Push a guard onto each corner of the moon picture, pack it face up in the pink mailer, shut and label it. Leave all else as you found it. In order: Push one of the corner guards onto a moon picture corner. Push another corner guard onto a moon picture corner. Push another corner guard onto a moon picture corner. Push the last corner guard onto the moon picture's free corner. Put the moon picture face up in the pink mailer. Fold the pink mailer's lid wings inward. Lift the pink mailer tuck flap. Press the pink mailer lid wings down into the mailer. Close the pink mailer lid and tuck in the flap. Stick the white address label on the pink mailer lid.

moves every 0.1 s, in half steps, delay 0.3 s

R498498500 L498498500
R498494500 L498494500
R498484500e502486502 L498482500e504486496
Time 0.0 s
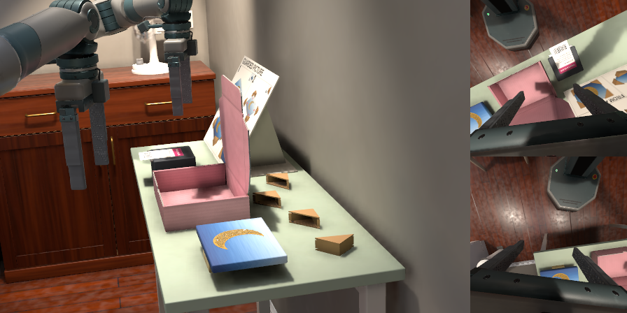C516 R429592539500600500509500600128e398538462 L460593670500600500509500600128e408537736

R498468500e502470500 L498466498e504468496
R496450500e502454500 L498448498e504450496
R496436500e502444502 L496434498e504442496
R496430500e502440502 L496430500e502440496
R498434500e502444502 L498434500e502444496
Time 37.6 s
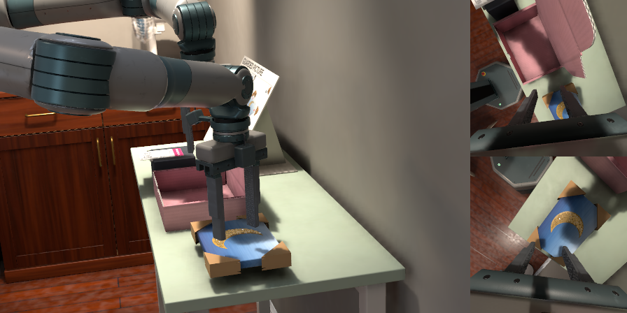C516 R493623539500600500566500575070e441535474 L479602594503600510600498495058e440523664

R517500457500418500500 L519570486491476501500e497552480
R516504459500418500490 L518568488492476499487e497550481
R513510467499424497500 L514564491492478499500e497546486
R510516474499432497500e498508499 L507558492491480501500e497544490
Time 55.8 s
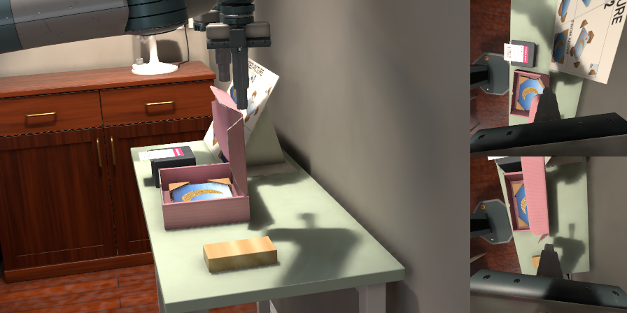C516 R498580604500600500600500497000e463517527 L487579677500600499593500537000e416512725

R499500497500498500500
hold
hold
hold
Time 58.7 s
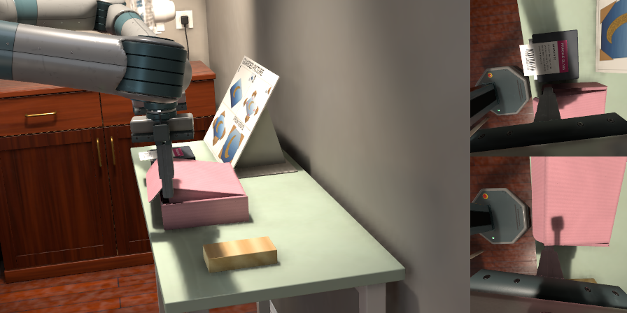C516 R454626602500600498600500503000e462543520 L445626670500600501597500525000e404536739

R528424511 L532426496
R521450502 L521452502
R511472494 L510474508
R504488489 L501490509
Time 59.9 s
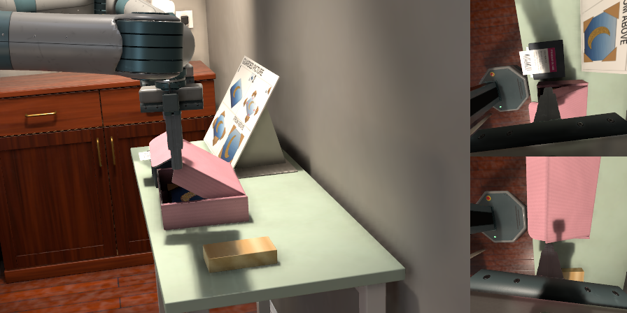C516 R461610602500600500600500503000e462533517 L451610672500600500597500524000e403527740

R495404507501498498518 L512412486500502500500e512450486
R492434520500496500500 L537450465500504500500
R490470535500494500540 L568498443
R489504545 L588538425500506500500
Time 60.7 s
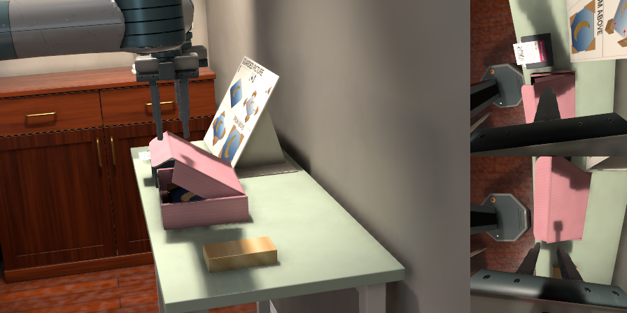C516 R459596609500600500600500507057e463524524 L465601661499600500598501521000e415522729

R484514552500494500505 L599554419e568538385
R486514552501494498500 L599554419500506496500
R486516551501494498500 L596554422
R487522544501494498500 L581554433500504496500
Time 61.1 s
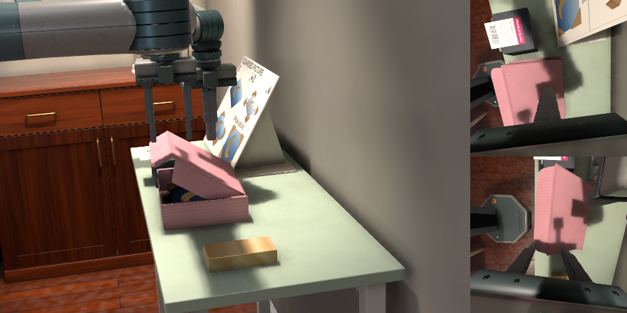C516 R457599619500600500599500511071e465526534 L484611646498600500598502518000e427529711

R489524534502494501500 L564550448501504498500
R492520520 L539536466
R496512511 L522522483
hold
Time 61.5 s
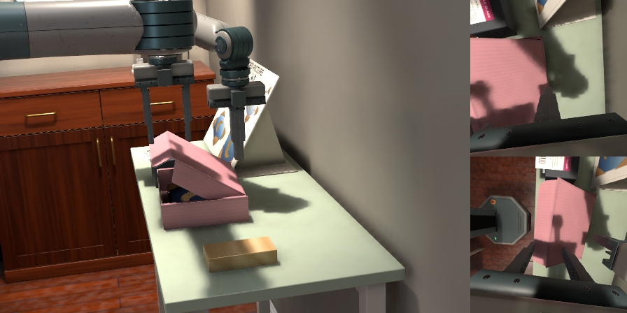C516 R455602625500600500599500514071e465528542 L496619636499600500599501516000e435535693

R497500501501500498500 L501502498
R497498501
hold
hold
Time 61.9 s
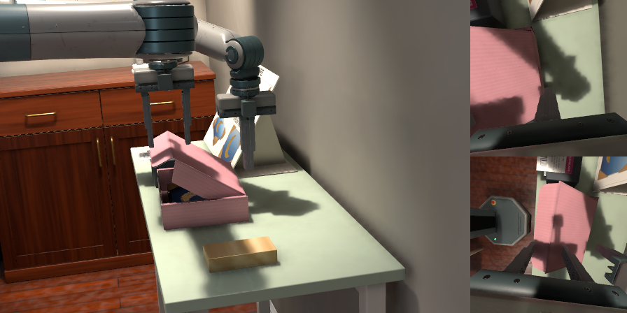C516 R455604627500600500599500515071e465529543 L499622634499600500599501515000e436537688

R500504500 L497528501
R500508500 L496556500
R500512500 L492582499e498548484
R500514500 L488584497499500497500
R498518499 L480564496
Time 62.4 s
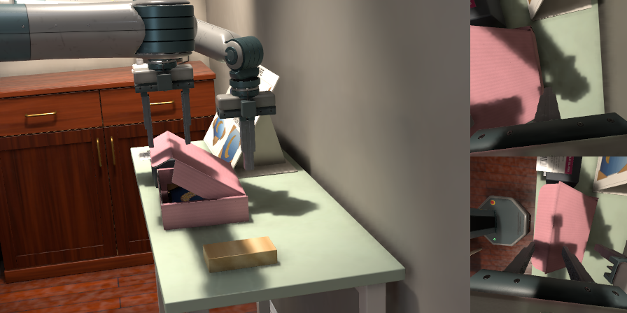C516 R455604627501600501599499515071e465530543 L499624634500600500599500515000e436540688

R498522499500498500500 L474538496
R500530500 L477516497
R504538501 L486504499500500500500
R510540502500500496500 L494500500
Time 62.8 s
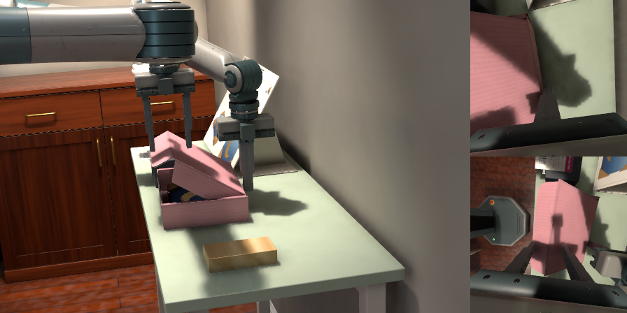C516 R455607627500600500599499515071e465532543 L497637633500600500599500515000e435546688

R514540501501500492500
R518536503502500490500
R521534502502500490500
R514538501503500482500
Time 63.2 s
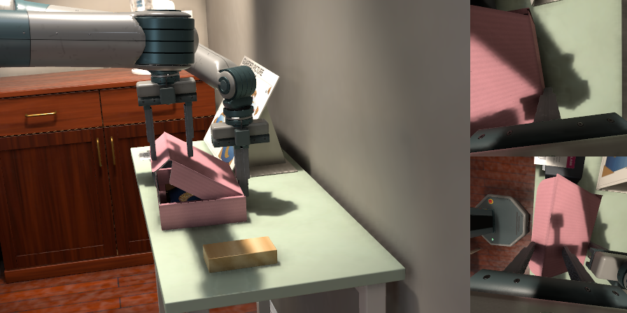C516 R456614627502600500599498516072e464536543 L495639633501600500599499515000e435546689

R506544500502500473500e498516510
R496542499504500469500e498516510
R492534499504500474500e498514510
R490524498503500488500
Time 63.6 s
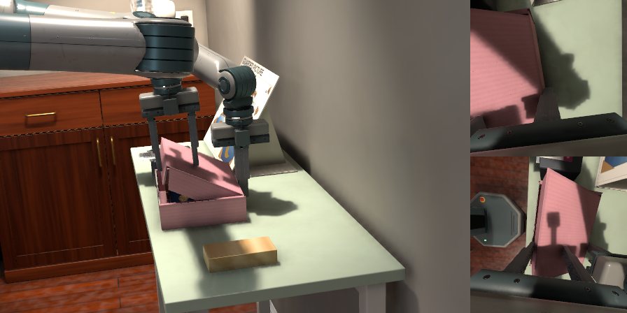C516 R459619627508600502598492516072e464539544 L495639633501600500599499515000e435546689

R489518500500500500500
R487514499498500510500
R484514498497500512531
R474512496498500510500
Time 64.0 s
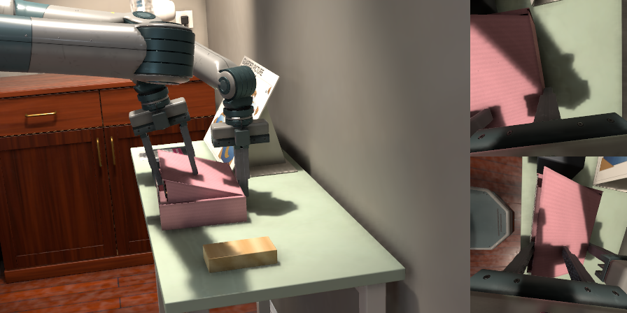C516 R458625627520598503597480515073e464541545 L495639633501600500599499515000e435547689

R464514494
R465522495
R475532497
R486536497
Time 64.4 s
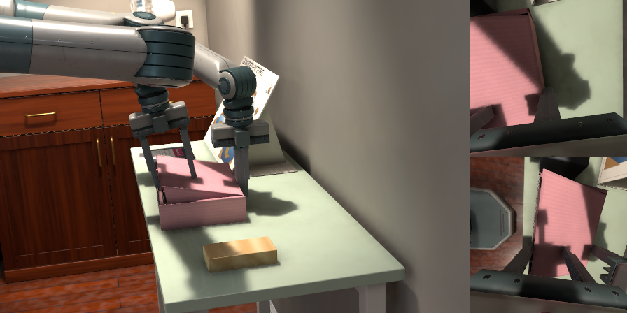C516 R455627627516599502598484515074e464542545 L495639633500600500599500515000e435547689

R496530499
R498522499
R498512499
hold
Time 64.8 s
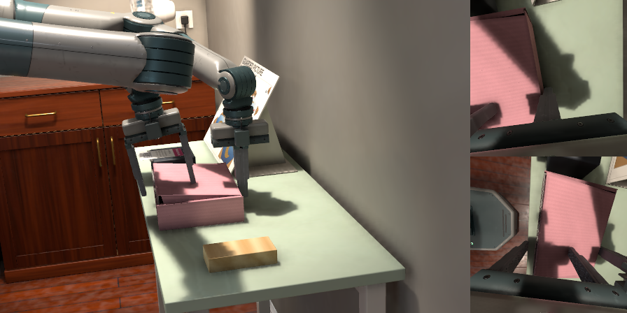C516 R452631626515599502598485515104e463546545 L495639633500600500599500515000e435547689

hold
R498476499 L506472500
R498446499 L512444503
R498410499501502503500 L512408503499500497500
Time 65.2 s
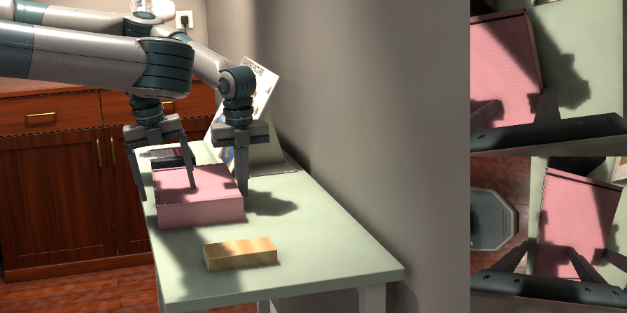C516 R452633626515599502598485515104e463547546 L495639633500600500599500515000e435547689

R499394497501506503480 L499392508496502494514e497438535
R506414491501516503500 L477406530489504485500
R515446484501526503461 L454432557484506476513
R526480484503536503500e501490475 L433458577480506470500
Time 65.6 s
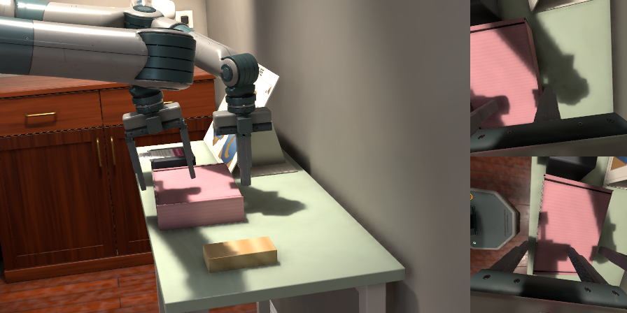C516 R452622626514599503598486514104e464540544 L497627634502600499599499515015e435540691

R533494487505542504484 L421470585476508469512
R538500491505546504500 L412478585478508470500
R540502497504550506485 L406482585478508470510
R548502504504556506500 L401484581480508470500
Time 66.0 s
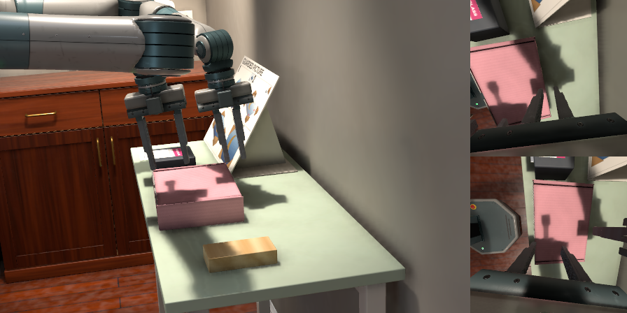C516 R456615624512599502599488496049e464536541 L488617645517598489598484512039e424534716

R551502512504560506488 L400486578480508470510e352514628
R555500520504564506500 L399486576481506471500e341516617
R557500525504568506489 L398486573481506471507e331516605
R559498530505568504500 L394488572483506472500e324516591
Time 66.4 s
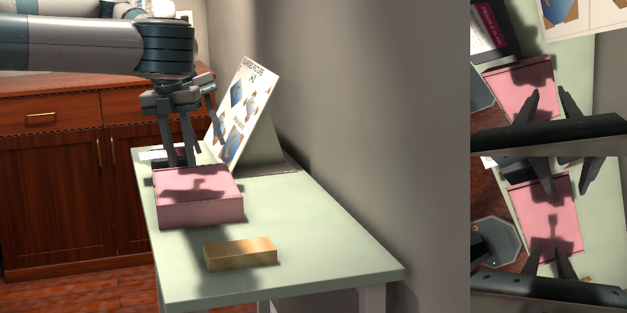C516 R464616625509600501593492465022e464538540 L473615659534591476594468511059e400537742

R559496535505568504496 L392488571485506473505
R561496537505568504500 L393490569484506474500
R561498537502566505495 L393490569484506474500
R561498537502564505500 L391490568486506475500
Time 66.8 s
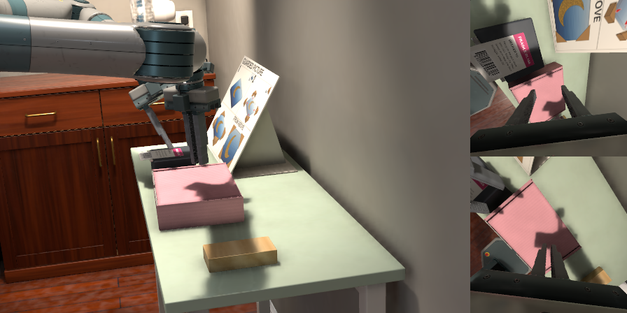C516 R474616630505600500573496432004e464540545 L455613672548581466588453512071e371539759

R560498539500562504500 L392492567486504475503
R562498540501558503500 L407500555489504478500
R560498539501554503500 L430506541490502481500
R546500529502540501500 L456510523494502489500
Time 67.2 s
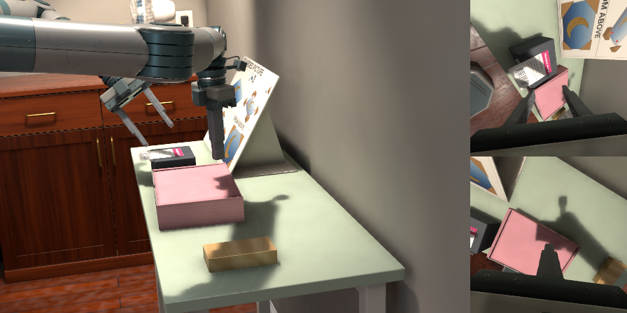C516 R484616636501600500543499409000e463541554 L438612684558570459580442514074e339537766

R529500518500526500500 L478508513496502494500
L490504503
R504498500
hold
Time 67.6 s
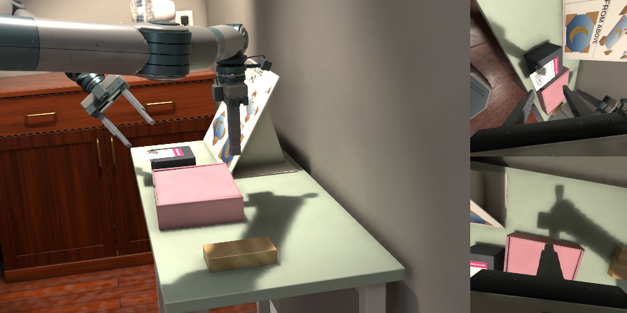C516 R493616642499600500518500402000e462542563 L428613690563563455575436515074e324534766

hold
hold
hold
hold
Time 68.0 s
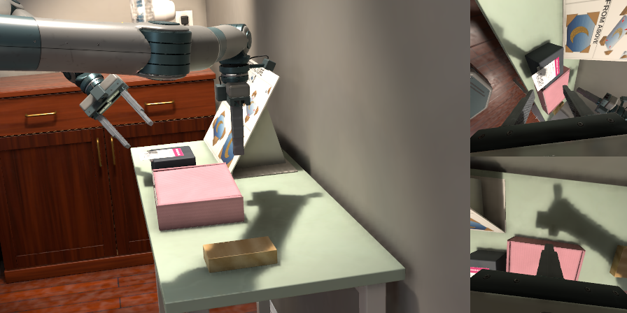C516 R493616643500600499516499401000e461541564 L428613690563563454575436515074e323534765

hold
L500498496
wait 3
L504518491501500498500
L509538484
L520548476
R499498497 L527542474
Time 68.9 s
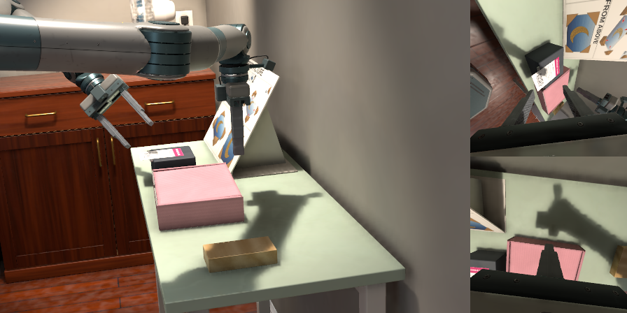C516 R493616642500600499516499401000e462541564 L428614690563563454575436515074e324534766

L522526478
hold
hold
R497496497
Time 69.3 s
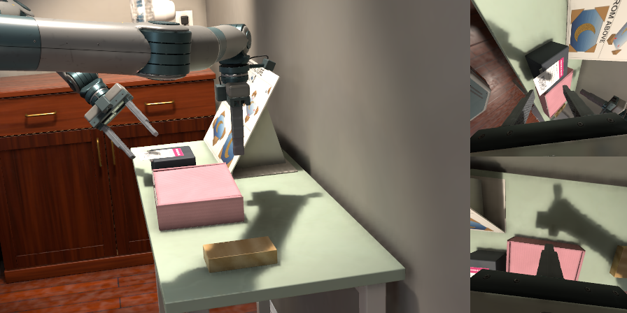C516 R494616643500600499516499401000e462541564 L432621686563562454575435515074e332540765

hold
L499498497500500500460
L499498497500500500460
L499498497500500500460
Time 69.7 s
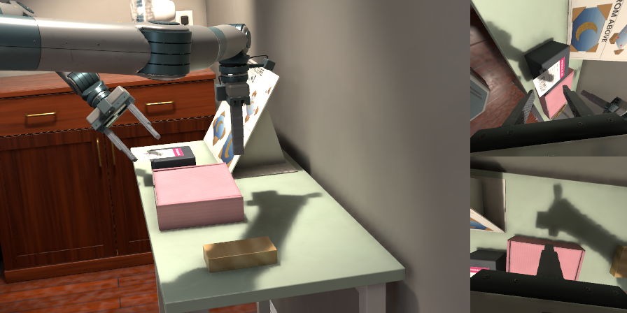C516 R493616642500600499516499401000e462541564 L432622686563562454575435515074e332540765

L499498497500500500464
hold
hold
L499496497
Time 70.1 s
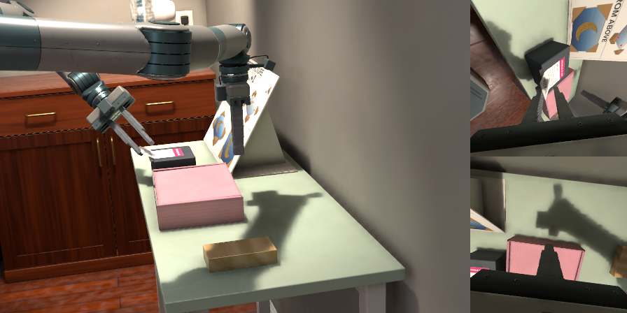C516 R493616642500600499516499401000e462541564 L433622686563562454575435515000e332540765

L501486498
L503474499
L507464499
L509458499
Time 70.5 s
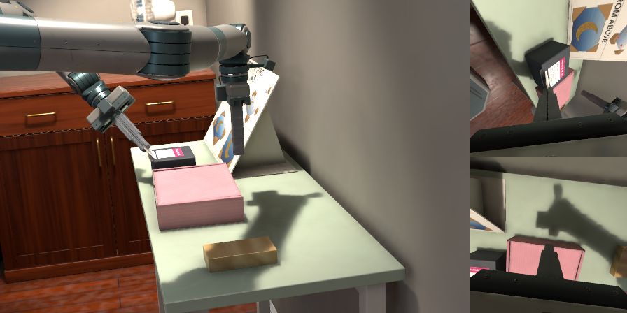C516 R493616642500600499516499401000e462541564 L433621686563563454575436515000e332540765

L513450501
L514444501
L517440500
L520440499
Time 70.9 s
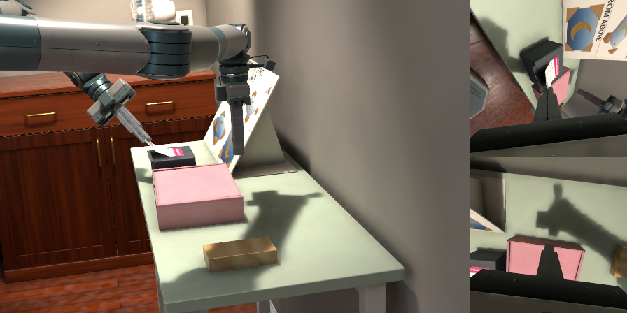C516 R493616642500600499516499401000e462541564 L434615686563563454575436515000e331538766

L515454500
L511470500
hold
hold
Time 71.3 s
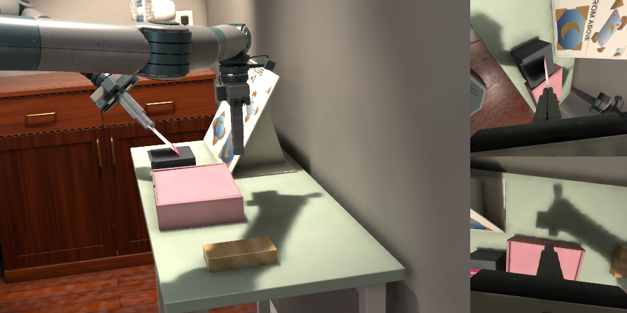C516 R493616642500600499516499401000e462541564 L437606687563563454575435515000e331535766

hold
hold
L515488478503502488500
L535480456505504476500
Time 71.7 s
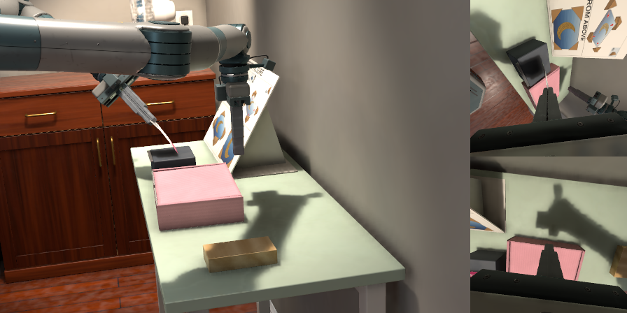C516 R493616642500600499516499401000e462541564 L438604687563562454575435515000e331534766

L554482429506506468500
L566490410504506467500e593562488
L569496396505504472500e610578479
L570498388503502475500e620584468
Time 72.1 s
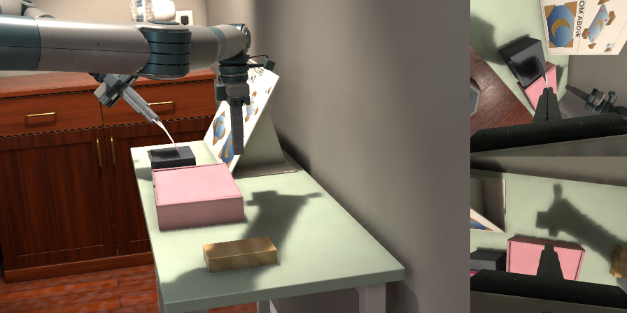C516 R493616642500600499516499401000e462541564 L444602680569556454567426512000e336537766

L565500381503500482500
L557500379501500487500
L544498373
L530496370501500496500
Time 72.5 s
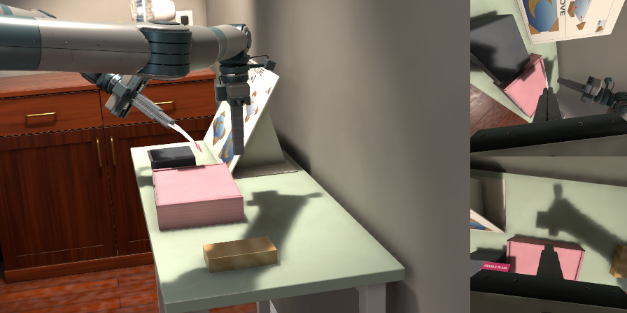C516 R494616642500600499516499401000e462541564 L455602664575548454558419509000e355550761

L515500381
L506506403
L500510435
L497508464
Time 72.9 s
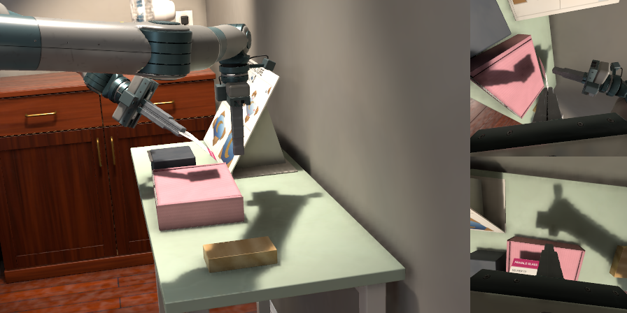C516 R494616642500600499516499401000e462541564 L461602643576546454555417509000e375563751

L498504484
L499500493
hold
hold
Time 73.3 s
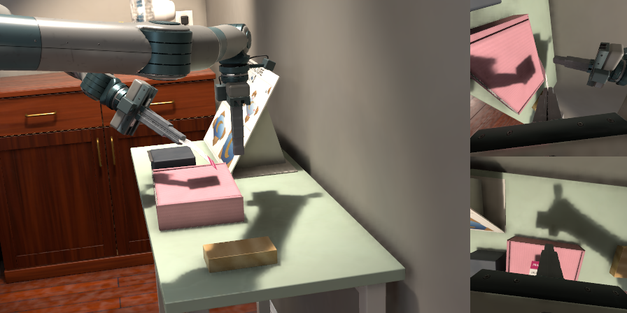C516 R493616642500600499516499401000e462541564 L461604635576546454555417509000e381569745

hold
R490502498 L497514501
R481506499502500501500 L497532503e491512501
R465512497 L497548503e486522499
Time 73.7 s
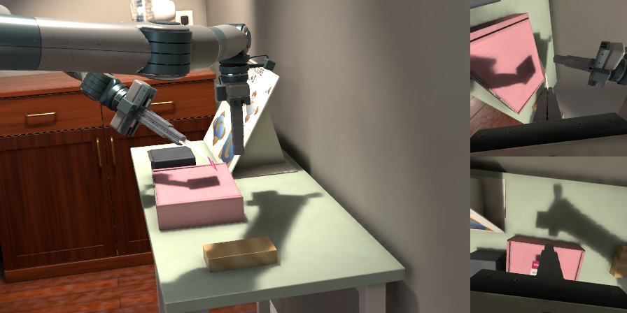C516 R493616642500600499516499401000e462541564 L461604635576546454555417509000e381569745

R452516491 L494554500e484528496
R441522487 L484552496e479532494
R434528487 L475552492e477534493
R436532487500500500500 L471548493
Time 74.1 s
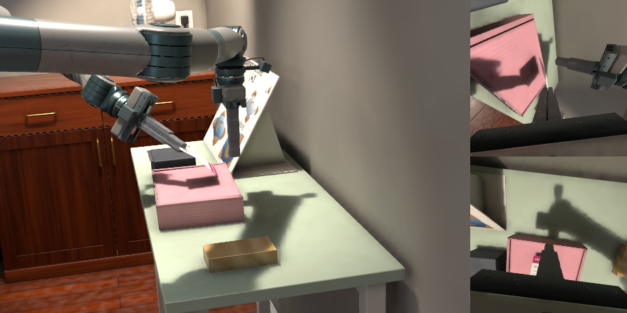C516 R488618642500600500516500401000e462543562 L461612636576546454555417509000e379572745

R446536489 L473548493
R462540493 L478544496
R476544495 L484536496
R489542496 L491524496
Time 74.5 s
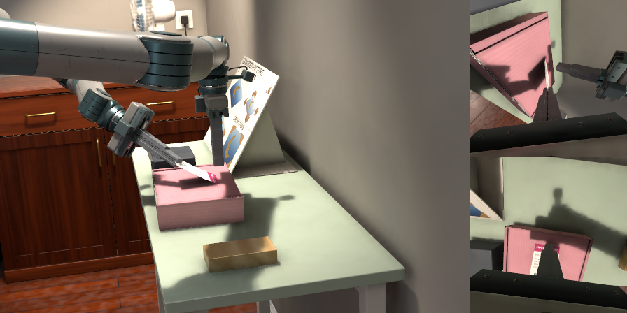C516 R479623640500600500516500401000e462546557 L457620635576546454555417509000e375578744

R495534496 L496514499500500500513
R497520497
R498510499
hold
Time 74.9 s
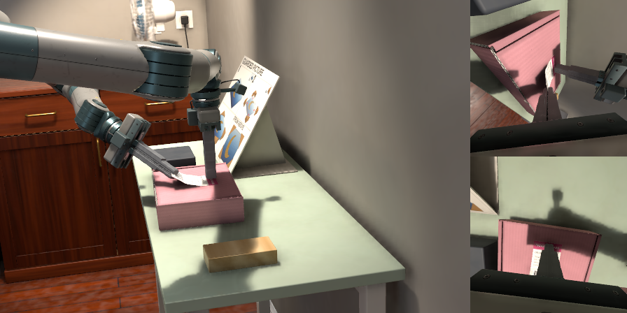C516 R476630640500600500516500401000e461551557 L455625635576546454555417509004e372581743

L497498497
L486490497
L473478493
L460464493
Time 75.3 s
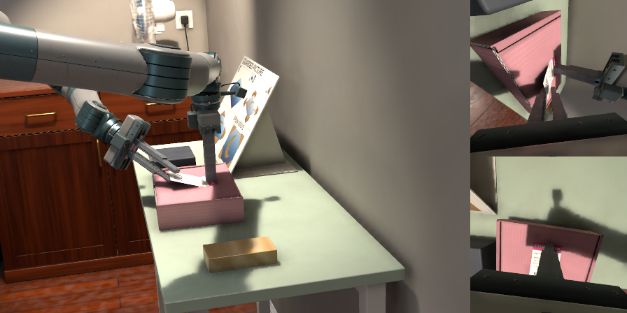C516 R476630640500600500516500401000e461551557 L455625635576546454555417509013e372581743

L462454491
L503464499
L552484506500500500487e534474501
L584510512
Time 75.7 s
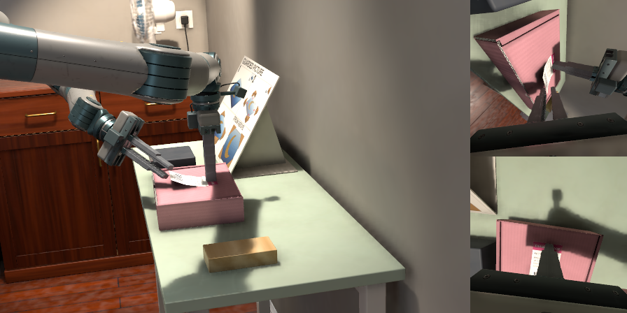C516 R476631640500600500516500401000e461551557 L450620634576546454555417509013e371581744

L588530511
L571540511
L551544507
L528540505
